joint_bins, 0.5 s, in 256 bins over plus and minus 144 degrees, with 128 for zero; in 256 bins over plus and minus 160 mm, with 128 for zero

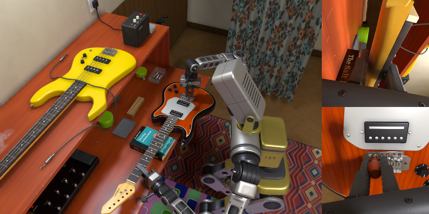R joints 24 89 -12 123 -82 97 129, 322 -369 100, 2 6 -100, 100 -8 2, 17. L joints 18 51 -34 114 -136 6 94, 518 145 85, 78 -63 -1, -3 -5 100, 22. Torso joints 222. Base. Camera 263 916 1368, 12 -67 -73, -99 -15 -3

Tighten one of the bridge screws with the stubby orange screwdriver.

129 126 128 128 127 130 157 1 128 128 128 128 128 128 128 0 128 128 128 128
